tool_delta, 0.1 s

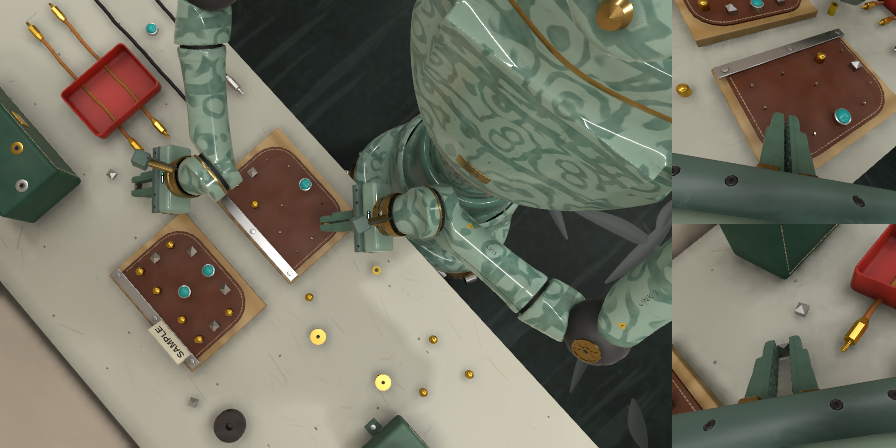R -356 1095 181, -77 64 0, -1 -1 100, 13. L -18 1075 112, -77 64 -3, -3 0 100, 3. Base. Camera 1125, -1 99 10, 100 1 0

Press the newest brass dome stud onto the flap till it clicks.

R509503472504500497487 L493500505500500500503 B500500500
